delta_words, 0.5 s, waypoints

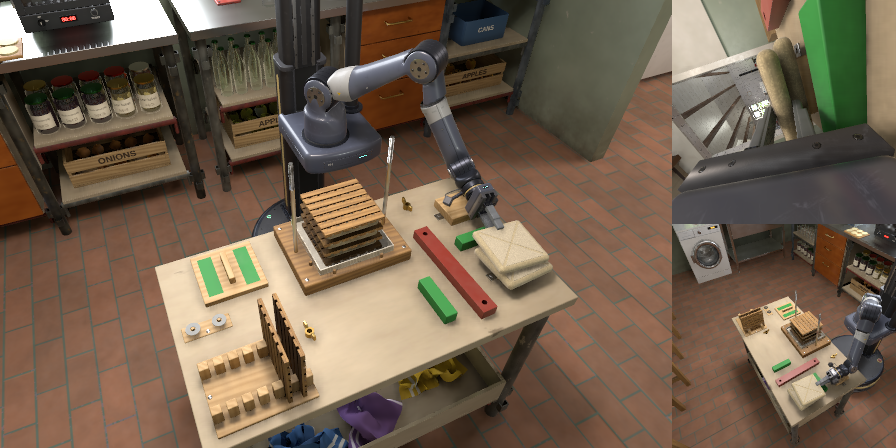R 461 982 989, 32 24 -92, -8 97 22, 27. Base. Camera 1055, 1 70 71, 100 -1 0

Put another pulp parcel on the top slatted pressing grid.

R left 5 up 39 near 5 tipaway 1 cw 1 tipleft 1 close 27 B500500500
